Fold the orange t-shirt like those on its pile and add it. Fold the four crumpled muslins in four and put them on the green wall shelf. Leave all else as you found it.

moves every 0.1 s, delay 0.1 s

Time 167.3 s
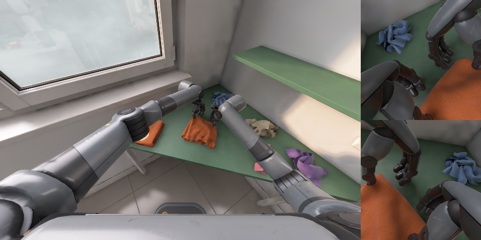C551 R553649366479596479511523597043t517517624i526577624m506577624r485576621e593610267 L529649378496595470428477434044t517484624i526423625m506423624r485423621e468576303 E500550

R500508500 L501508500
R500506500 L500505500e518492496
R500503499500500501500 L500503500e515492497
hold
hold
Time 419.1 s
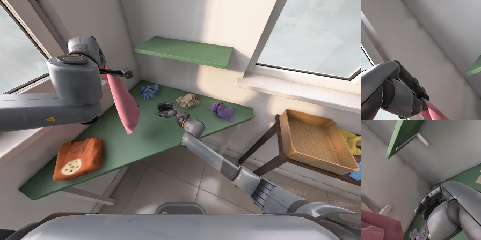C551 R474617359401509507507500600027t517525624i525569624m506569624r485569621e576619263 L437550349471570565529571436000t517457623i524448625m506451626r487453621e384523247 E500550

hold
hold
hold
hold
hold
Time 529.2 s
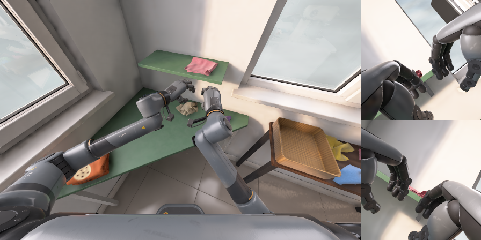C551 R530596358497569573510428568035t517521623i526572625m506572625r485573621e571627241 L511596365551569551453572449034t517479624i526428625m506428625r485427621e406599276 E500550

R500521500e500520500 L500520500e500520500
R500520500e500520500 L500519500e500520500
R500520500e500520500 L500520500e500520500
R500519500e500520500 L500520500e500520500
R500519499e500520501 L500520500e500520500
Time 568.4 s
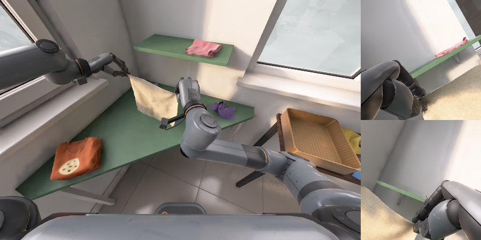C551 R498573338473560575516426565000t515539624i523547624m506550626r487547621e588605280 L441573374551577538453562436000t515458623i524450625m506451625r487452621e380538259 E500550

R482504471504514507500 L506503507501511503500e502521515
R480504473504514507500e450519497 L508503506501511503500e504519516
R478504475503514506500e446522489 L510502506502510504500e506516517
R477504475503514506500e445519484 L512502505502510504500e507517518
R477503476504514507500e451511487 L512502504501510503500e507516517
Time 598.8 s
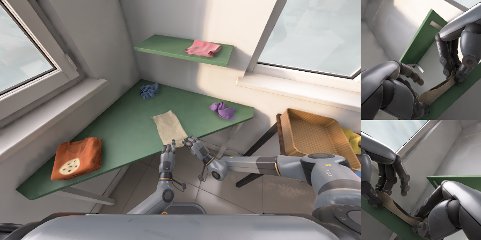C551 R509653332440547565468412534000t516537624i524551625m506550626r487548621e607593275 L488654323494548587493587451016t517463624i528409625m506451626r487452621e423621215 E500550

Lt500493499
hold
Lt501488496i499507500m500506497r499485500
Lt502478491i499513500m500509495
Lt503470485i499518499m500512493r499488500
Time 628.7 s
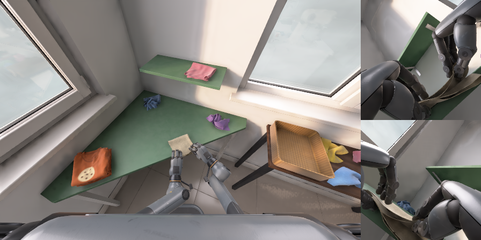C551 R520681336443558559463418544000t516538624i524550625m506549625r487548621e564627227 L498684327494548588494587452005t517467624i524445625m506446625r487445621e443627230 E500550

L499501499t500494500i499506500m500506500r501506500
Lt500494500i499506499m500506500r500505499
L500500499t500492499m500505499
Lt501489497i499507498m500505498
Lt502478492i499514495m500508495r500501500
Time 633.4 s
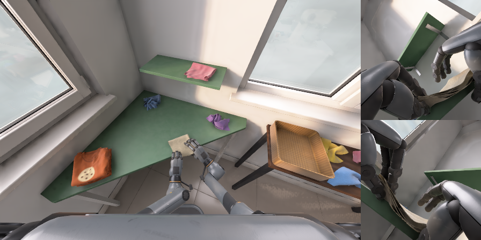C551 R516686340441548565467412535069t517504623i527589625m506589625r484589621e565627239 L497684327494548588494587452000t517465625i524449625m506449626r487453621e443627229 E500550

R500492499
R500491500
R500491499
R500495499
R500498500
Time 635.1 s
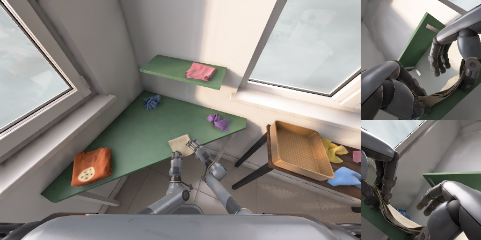C551 R518682338441548565467412535045t517515623i526577625m506577625r485577621e567627234 L497684327494548588494587452000t517465625i524449625m506449626r487453621e443627229 E500550

R501501499t499504500i500495500m500495500r500495500
R501501499t500504500i500495500m500495500r500495500
R501501499t500504500i500495500m500495500r500495500
R501501499t500504500i500495500m500495500r500495500
R501501499t500504500i500495500m500495500r500495500
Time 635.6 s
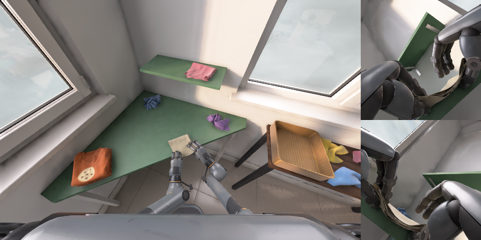C551 R518683338441548565467412535032t517521623i526569625m506569625r485570621e567627234 L497684327494548588494587452000t517465625i524449625m506449626r487453621e443627229 E500550

R501501499t500504500i500495500m500495500r500495500
R501502499t500504500i499495500m500495500r500495500
R501502499t500504500i499495500m500495500r500495500
R501501499t500505500i499495500m500495500r500495500
R501501499t500505500i499494500m500495500r500495500
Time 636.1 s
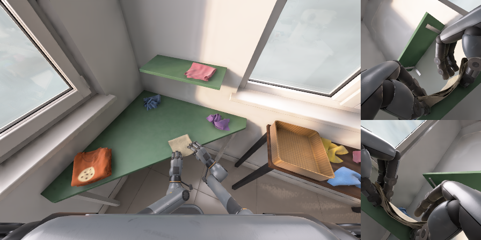C551 R519683337441548565467412535018t517527624i525562625m506561625r486562621e567627234 L497684327494548588494587452000t517465625i524449625m506449626r487453621e443627229 E500550

R501501499t500505500i499494500m500495500r500495500
R501501499t500505500i499494500m500495500r500495500
R501501499t500505500i499494500m500495500r500495500
R501501499t500505500i499494500m500494500r500495500
Rt500505500i499493499m500494500r500494500
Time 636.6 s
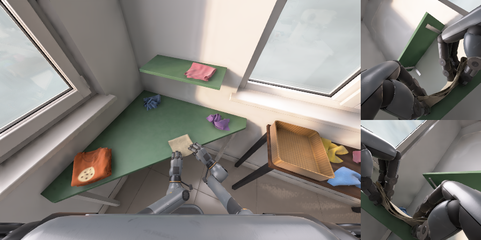C551 R519684337440548565467412535003t517534624i524553625m506554625r487554621e567627234 L497684327494548588494587452000t517465625i524449625m506449626r487453621e443627229 E500550

Rt500505500m500494500r501494500
Rt500507499
Rt501514496i499492497m500495497
Rt503525491i499485494m500492495
Rt504533485i498480491m500489493
hold
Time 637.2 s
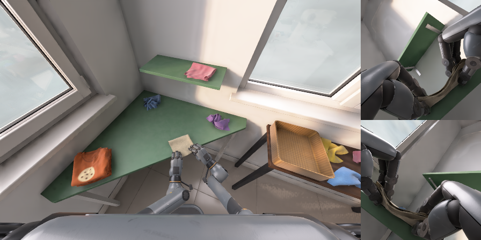C551 R519684337440548565467412534000t517535624i524551625m506551626r487548621e567627234 L497684327494548588494587452000t517465625i524449625m506449626r487453621e443627229 E500550

Rt503530487i499482492m500489494
Rt504532486i498481491m500488494
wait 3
R500496499 L500495500
R500490499499499500500 L500489500499500500500
R500482499 L500483500
R500476500499500499500 L500477500499500500500
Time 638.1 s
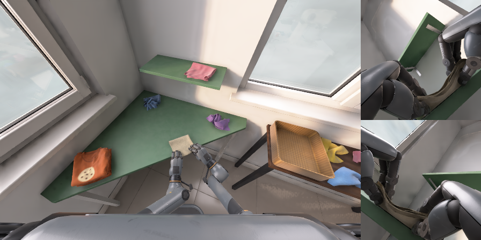C551 R519681336440548564467412535000t517535624i524551625m506551626r487548621e569626231 L498681327494549587494587451000t517465625i524449625m506449626r487453621e441627226 E500550

R500471500498500499500 L499471500498500499500e487497486
R500468500498500499500 L499469500498501499500
R499467500498501500500 L498468502498502499500
R498467502499502500500 L497467504
R496467503499502500500 L496467505499502499500
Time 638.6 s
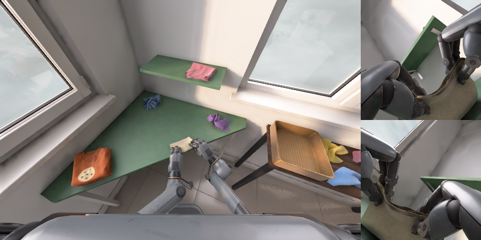C551 R519665336441552562466414539000t517535624i524551625m506551626r487548621e575624221 L497665327496552585495585448000t517465625i524449625m506449626r487453621e435624218 E500550

R495467504498503499500 L494467506498503499500
R494467505498503499500 L492468507498503499500e491495489
R493468505498503500500 L492468508498503499500e492496491
R492468505499503500500 L492468509498503499500e494497492
R492468505498503500500 L491469508498503500500e495497493
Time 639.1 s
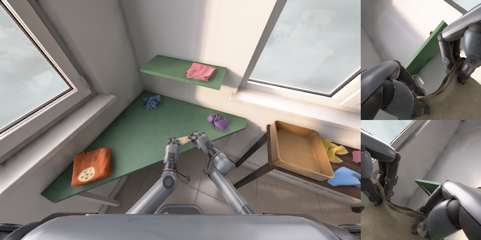C551 R516648339445555564467416544000t517535624i524551625m506551626r487548621e578623218 L494647331501555584493583445000t517465625i524449625m506449626r487453621e431622212 E500550

R492468505498503500500 L491469508498503500500e492497496
R492469505499504499500 L490469508499503499500
R491470505499504499500 L489470509499504499500
R490470505499504500500 L488471509499504500500
R489470505499504500500 L487471510499504500500
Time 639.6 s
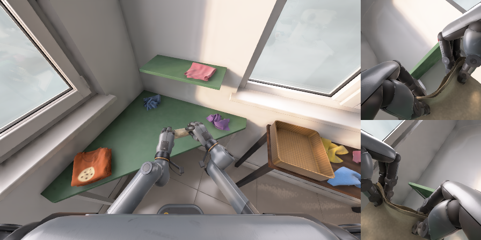C551 R512631342451557565469418548000t517535624i524551625m506551626r487548621e580623220 L489631336507557582490582443000t517465625i524449625m506449626r487453621e423620214 E500550

R489471505499504500500 L487471510499504499500
R488471506499504500500 L486470510499505499500
R487471506499505500500 L485471510499505500500
R486471506500505500500 L484472510499505500500e467481524
R486471505500505500500e493503517 L483473511500505500500
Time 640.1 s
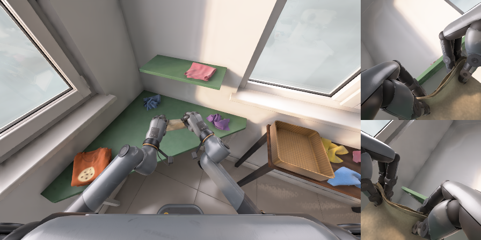C551 R505615345456558568473419552000t517535624i524551625m506551626r487548621e578624227 L482614340514559580486581443000t517465625i524449625m506449626r487453621e404613227 E500550

R487475504500505500500 L485476510500505500500
R489479504500505500500 L487479509500504500500
R492484504500503500500 L489484507500503500500
R494488503500502500500 L492488505
L496494503
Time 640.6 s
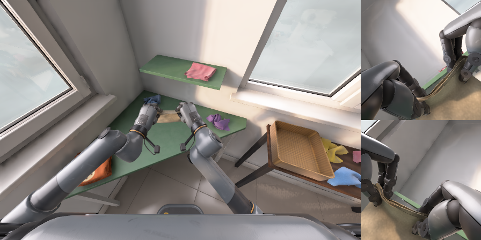C551 R499604347461558571477419554000t517536624i524551625m506551626r487548621e573626233 L476603345521559578481581444000t517465625i524449625m506449626r487453621e393602235 E500550

R500498500
hold
hold
L499501500
B505500500
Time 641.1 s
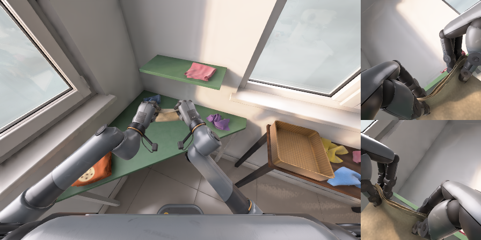C551 R498602348462558572478419554000t517536624i524551625m506551626r487548621e573626234 L475602345521559578481581444000t517465625i524449625m506449626r487453621e392602236 E500550

B518500500
B534500500
B545500500
B548500501
B542500501
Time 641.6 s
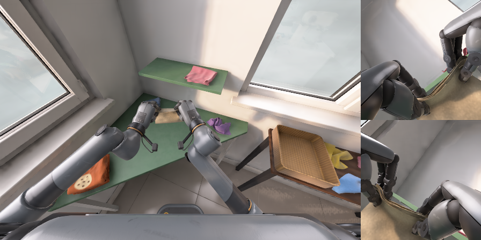C551 R498602348462558572478419554000t517536624i524551625m506551626r487548621e573626237 L475602345521559578481581444000t517465625i524449625m506449626r487453621e392602238 E500550

B529500501
R501497492
hold
hold
hold
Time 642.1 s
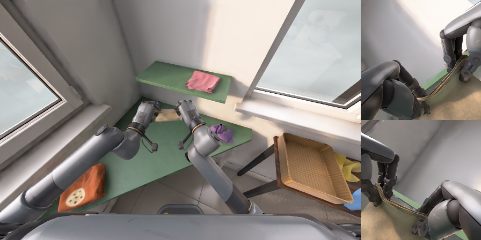C550 R498602348462558572478419554000t517536624i524551625m506551626r487548621e573626234 L475602346521559578481581444000t517465625i524449625m506449626r487453621e392602236 E500550

hold
hold
hold
hold
hold
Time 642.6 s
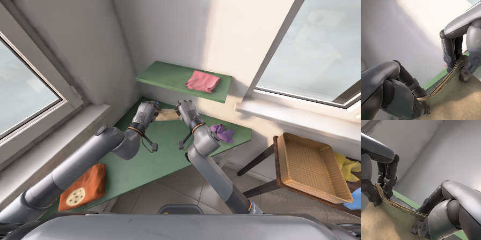C551 R498603347462558572478419554000t517536624i524551625m506551626r487548621e573626233 L475602345521559578481581444000t517465625i524449625m506449626r487453621e392602235 E500550

hold
R500501501 L500501501500500500500
hold
hold
hold
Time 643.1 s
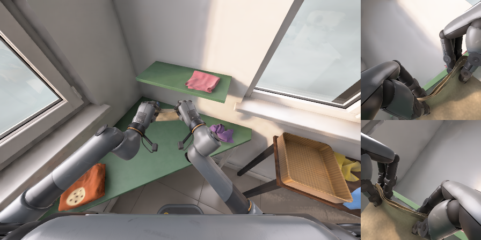C551 R498603347462558572478419554000t517536624i524551625m506551626r487548621e573626233 L475602345521559578482581444000t517465625i524449625m506449626r487453621e392602235 E500550

hold
L500500501
hold
hold
hold
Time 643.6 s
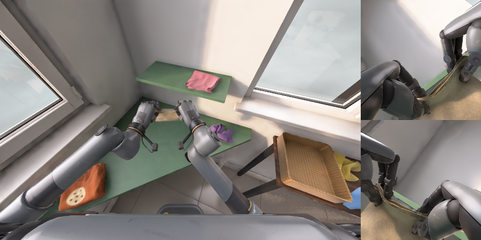C551 R498603347462558572478419554000t517536624i524551625m506551626r487548621e573626233 L475602345521559578481581444000t517465625i524449625m506449626r487453621e392602236 E500550

R501495502501502500500 L501495503501502500500e493491509
R502489505501503500500 L501490507501503500500e485479521
R503483509502505500500 L502484512501505500500e478463533
R504478512502507499500e495500517 L503479517502507500500e476447541
R504474513501509499500e499498526 L504473519502508500500e478430546
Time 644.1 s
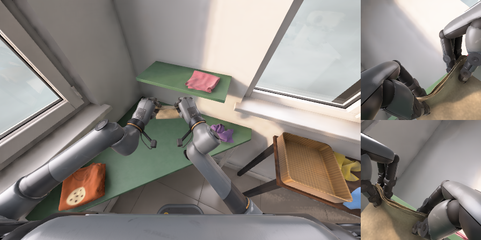C551 R499597350466557575481418554000t517536624i524551625m506551626r487548621e570626238 L476597349526557578478582447000t517465625i524449625m506449626r487453621e384587249 E500550

R505469512501509500500e501497532 L504469520501509501500e484419544
R504470509500508500500e501496532 L503470517500508501500e493420535
R503473507499507500500e499495529 L502472514499507501500e500428524
R503474505499506500500e499493528 L502473511499506501500e505438515
R502474504499506501500e499492528 L501474509498506501500e507446509
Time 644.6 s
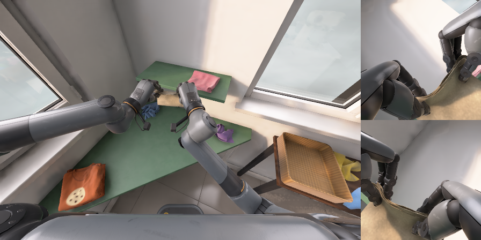C551 R501582356478557579489418556000t516536624i524551625m506551626r487548621e569624254 L479582358537556574470583452000t517465625i524449625m506449626r487453621e381549265 E500550

R502475504498506501500e495492526 L501475508498506501500e508453504
R502476504498506500500e493491526 L501475508498505501500e508459501
R503475504497506500500e496488531 L503474510497506501500e510463501
R504472506496507500500e494484536 L504471514496508501500e511466502
R506473511496508500500e495480538 L506473519496508501500e513472506
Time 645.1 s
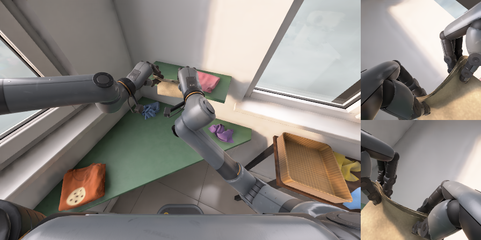C551 R503568359486560579496420560000t516536624i524551625m506551626r487548621e567618270 L480568363544559567465580452000t517465625i524449625m506449626r487453621e386527267 E500550

R508478516496508500500e494480534 L508478524496508502500e515480513
R511484523495508500500e498480530 L512484530495507502500e518484520
R514486530495507501500e502476530 L515486536495507503500e523485526
R517489534495506502500e502479524 L517489539495506503500e526489529
R519492536496505502500e499484518 L518493539496504502500e527495530
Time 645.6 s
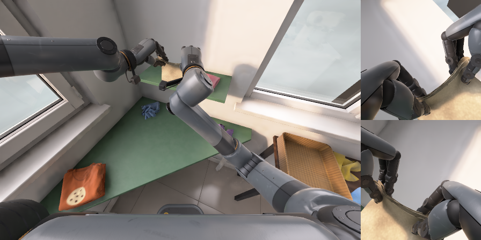C551 R508558370496566575506425566000t516536624i524551625m506551626r487548621e566606287 L487557378552566555456575451000t517465625i524449625m506449626r487453621e397518278 E500550

R518496535497503501500e499488512 L517496538497502502500
R517498534498501500500e497492508 L516499536498501502500
R517500534498500500500 L516501535
R517502534 L516503536500500501500
R518503536 L517503537500500501500
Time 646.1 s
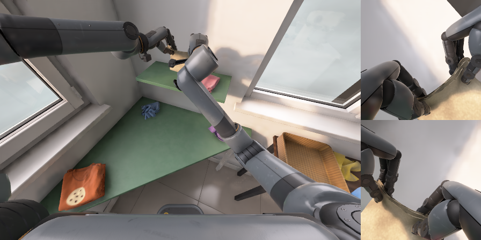C551 R516556389497570571510430570000t516536624i524551625m506551626r487548621e564601293 L495556398552570549453572449000t517465625i524449625m506449626r487453621e410522294 E500550

R519505537499500500500 L518505536500500501500
R519505535 L517506534e526526522
R516505531500500501500 L515507530500500500500e525528519
R513505524 L512507523500499500500e522525516
R509505517 L508506516500499500500e518518512
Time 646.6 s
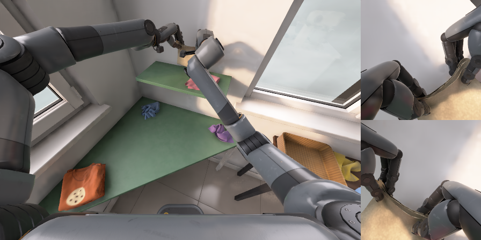C551 R524558407496571570511431571000t516536624i524551625m506551626r487548621e565595296 L503558416551571548452570448000t517465625i524449625m506449626r487453621e423534304 E500550

R506503510 L505505509e511512506
hold
hold
R502501500
L501502500
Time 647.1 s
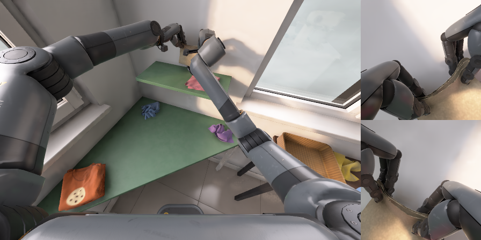C551 R526559411496571570511430571000t516536624i524551625m506551626r487548621e566594297 L504559419551571549452571447000t517465625i524449625m506449626r487453621e426537306 E500550

hold
hold
hold
R501501499
hold
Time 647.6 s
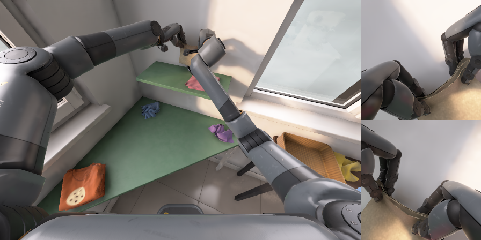C551 R526559411496571570511430571000t516536624i524551625m506551626r487548621e566594297 L505559420551571549453571447000t517465625i524449625m506449626r487453621e426537306 E500550

hold
R502503502 L501505501
R503506503500500499500 L502507503
R503509505501500499500 L503510504501501500500
R504512506501500499500 L503514504
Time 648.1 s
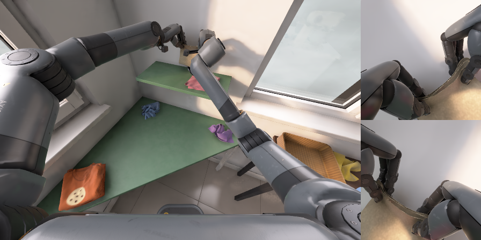C551 R526560412497571571511430571000t516536624i524551625m506551626r487548621e566595297 L505560421551571549453571448000t517465625i524449625m506449626r487453621e427540307 E500550

R504514505501500499500 L503517504501500500500
R503515503502500499500 L502518503502500499500
R502517500502500499500 L502518501
R500518498502500499500 L500519498502500499500
R499516496 L498517495
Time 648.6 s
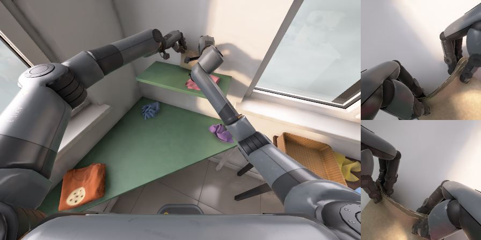C551 R527567414498569573510428568000t516536624i524551625m506551626r487548621e566598294 L506567422552569551453573450000t517465625i524449625m506449626r487453621e428548308 E500550

R498513493501500499500 L497515493
R496510489 L496511489
R495507485 L494508485
R495505484e504508492 L493506484
R494505484 L493506484
